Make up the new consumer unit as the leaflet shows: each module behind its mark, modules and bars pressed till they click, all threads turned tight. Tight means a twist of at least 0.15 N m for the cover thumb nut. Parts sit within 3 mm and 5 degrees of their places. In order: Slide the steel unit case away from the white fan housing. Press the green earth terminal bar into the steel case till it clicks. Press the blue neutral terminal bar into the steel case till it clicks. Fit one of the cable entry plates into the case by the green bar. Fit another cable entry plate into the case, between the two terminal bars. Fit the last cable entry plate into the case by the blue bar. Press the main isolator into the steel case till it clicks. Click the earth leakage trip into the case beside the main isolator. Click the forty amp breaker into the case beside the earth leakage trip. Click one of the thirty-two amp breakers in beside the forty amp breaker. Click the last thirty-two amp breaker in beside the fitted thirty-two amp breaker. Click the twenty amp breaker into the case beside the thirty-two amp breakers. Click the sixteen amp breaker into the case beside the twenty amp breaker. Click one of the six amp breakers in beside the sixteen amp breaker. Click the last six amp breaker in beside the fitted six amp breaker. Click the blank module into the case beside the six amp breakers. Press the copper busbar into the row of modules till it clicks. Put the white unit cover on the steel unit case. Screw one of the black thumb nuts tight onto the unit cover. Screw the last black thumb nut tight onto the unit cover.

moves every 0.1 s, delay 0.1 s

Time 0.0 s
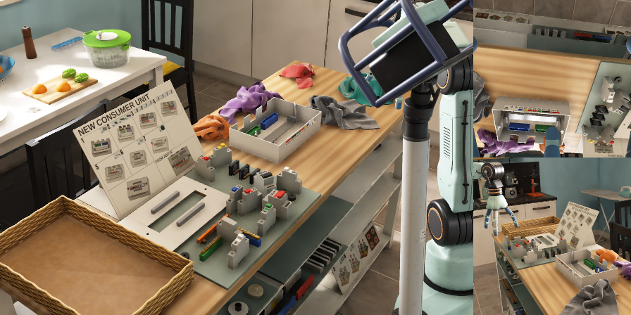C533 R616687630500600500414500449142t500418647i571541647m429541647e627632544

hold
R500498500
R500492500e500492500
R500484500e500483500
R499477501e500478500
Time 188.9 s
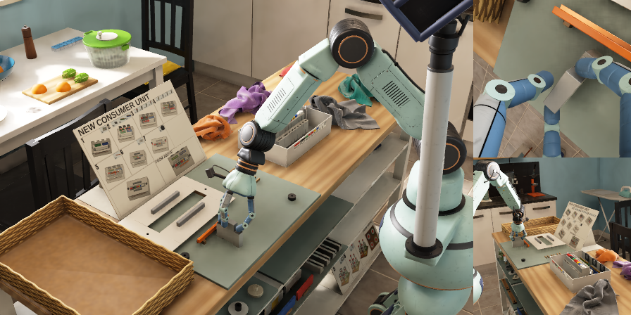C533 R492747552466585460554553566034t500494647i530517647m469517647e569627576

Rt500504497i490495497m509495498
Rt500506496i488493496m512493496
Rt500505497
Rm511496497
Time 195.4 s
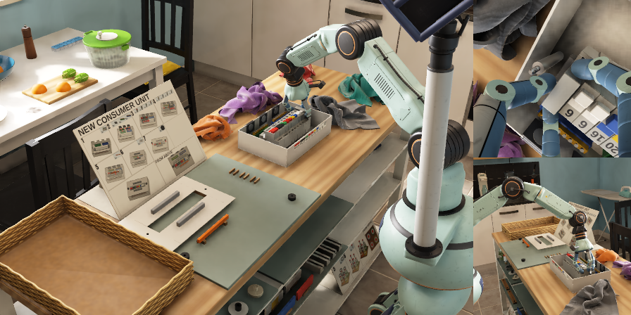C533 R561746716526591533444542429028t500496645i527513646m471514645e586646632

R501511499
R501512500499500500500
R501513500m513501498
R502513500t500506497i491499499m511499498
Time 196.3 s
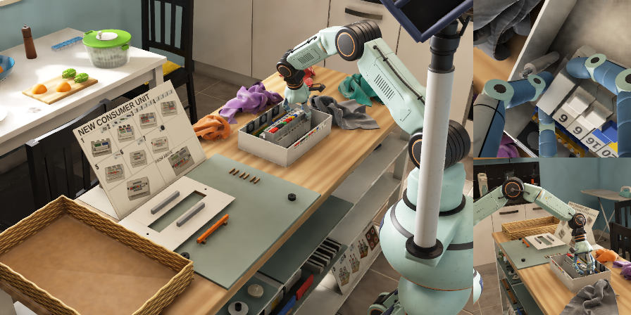C533 R561748716525591533444541428027t500494645i527509644m471510644e585647632

R501485501t500499500i501500500m499500500
R499470498500501500500t500496500i503501500m498501500
R493463485501504503500t500494500i504502499m497502499
R486469470501507505500t500485501i501503501m500504501
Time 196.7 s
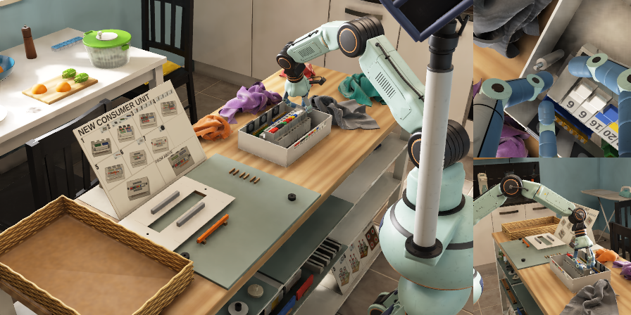C533 R561740715525591533443541429032t500491645i529510644m469511644e587644631

R479482458501510507500t500487501i497503502m503503502
R474493449501513509500t500491501i494501502m506501502
R472499445501514510500t500496500i492499501m508499501
R472500444500515510500i493498501m508498501
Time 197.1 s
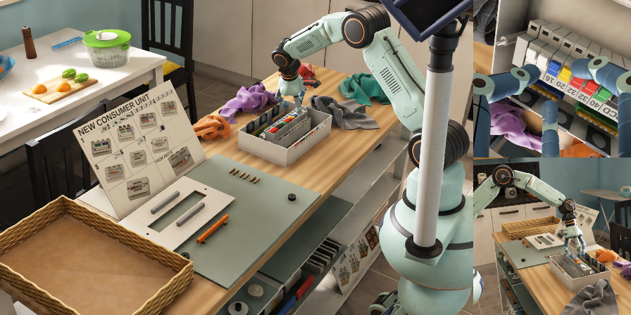C533 R549733692518593531425534443038t500477647i525513646m473514646e586630616

R472500445500515510500t500499500i496499500
R472500445500515510500i498500500
R473501445499514510500m502499500
R473501444498514510500
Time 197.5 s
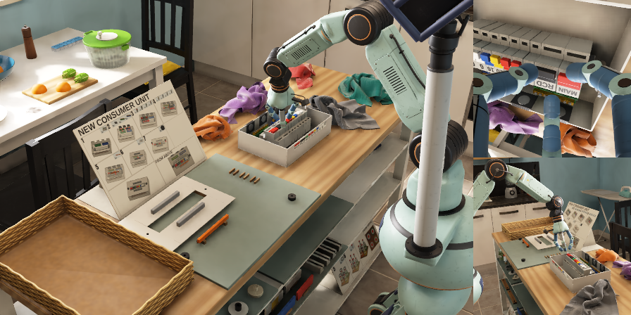C533 R538733671511595530411523460033t500476646i521512646m478512647e585625607

R472500445498515510500
R472500446498515509500
R472500446498514509500
R472500444498514510500
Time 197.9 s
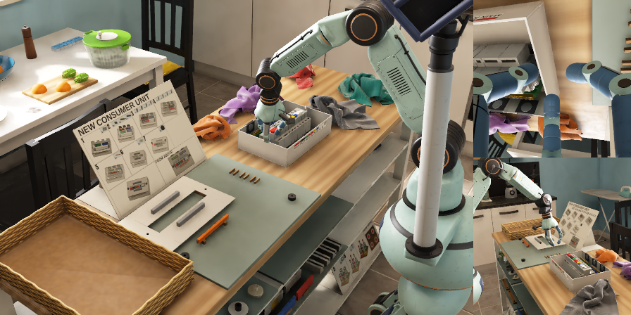C533 R523733643503596526402507483032t500476646i521512646m479512647e583621594

R472500445498515510500
R472500444497515509500
R472500446496514509500
R472500445496514509500
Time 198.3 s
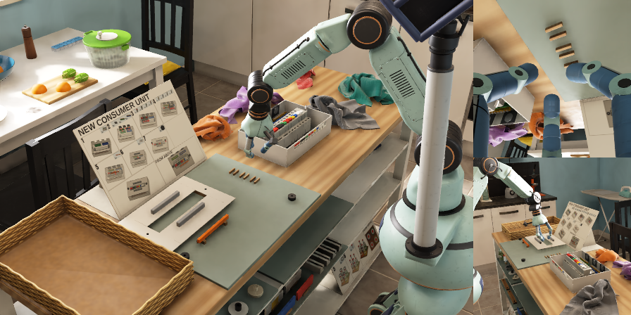C533 R511733619495597524400493506032t500476646i521512646m479512647e581620585

R472501445496515509500
R472501444496515509500
R473500446496514509500
R472500446496514509500
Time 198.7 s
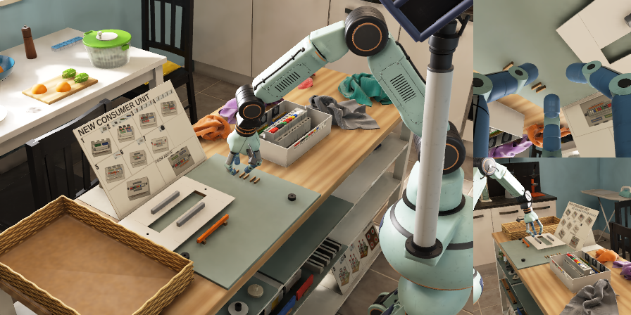C533 R498733594487597521406481529032t500476646i521512646m479512647e576621576

R472501445495514508500
R473503446495514508500
R475513451495513508500
R479522459495511507500
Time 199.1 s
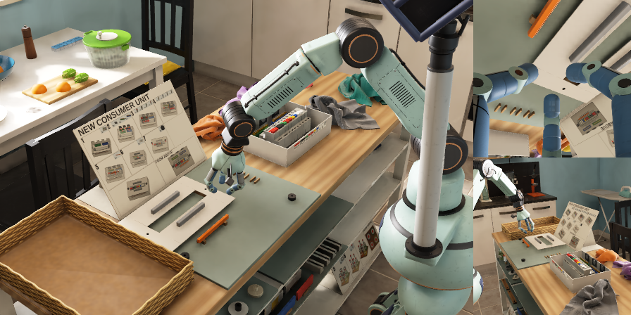C533 R486735571480596519417473549032t500476646i521512646m479512647e570626567

R486530473497507505500
R493534486498504503500
R497527494
R499516499
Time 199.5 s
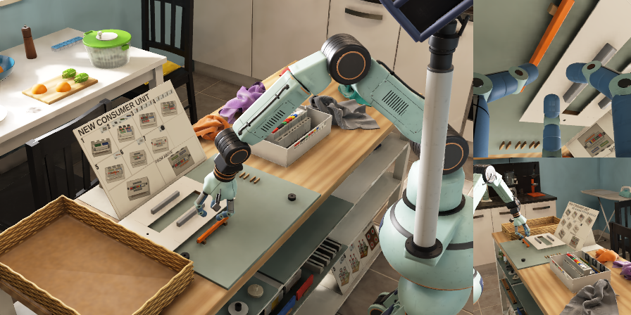C533 R481748563477596518423471557032t500476646i521512646m479512647e562633563

R500507501
hold
hold
hold
R501503499
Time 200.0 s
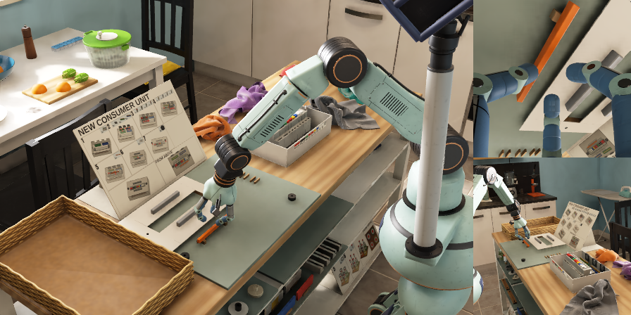C533 R481750563476596517423471556032t500476646i521512646m479512647e562634563

R501507499
R500514499
R500519500t500505500i496498500m505498500
R500516500
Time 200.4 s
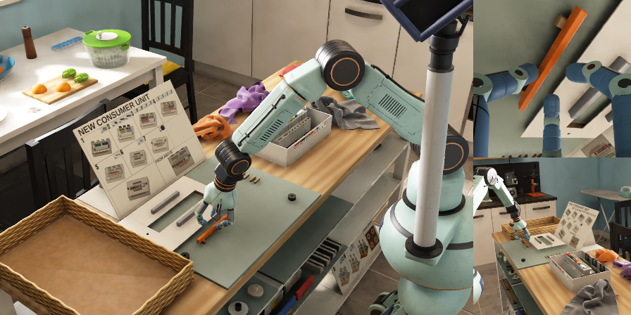C533 R481754563476596517423471556032t500476647i521512646m479512647e560636563

R500511500t500505500i496498500m505497500
R500505500t500505500i496498500m505497500
Rt500505500i496498500m505497500
Rt500505500i496497500m505497500
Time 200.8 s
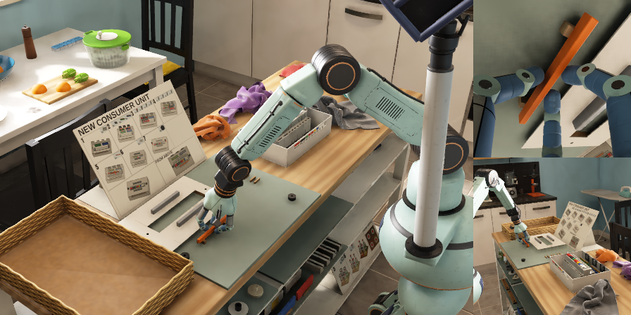C533 R481759563476596517423471556017t500484647i515509647m486508647e558639562

Rt500505500i496497500m505497499
Rt500499500i496497500m506496499
Rt500499499i495497500m506496499
Ri495496499m506495499
